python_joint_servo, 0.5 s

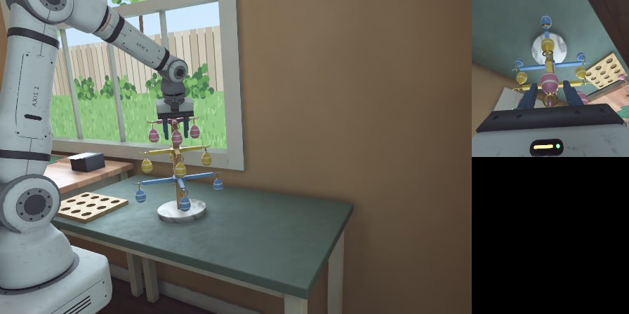R joints 6 10 107 22 50 -63, 570 8 306, 26 26 -93, -70 72 0, 52. Torso joints 415. Camera -278 -691 487, 84 48 -24, 48 -88 -5
arm.servo_j([0.110, 0.179, 1.876, 0.384, 0.877, -1.099])
arm.gripper.move(0.052)
torso.move(0.415)

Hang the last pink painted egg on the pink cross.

arm.servo_j([0.130, 0.136, 1.857, 0.372, 0.935, -1.095])
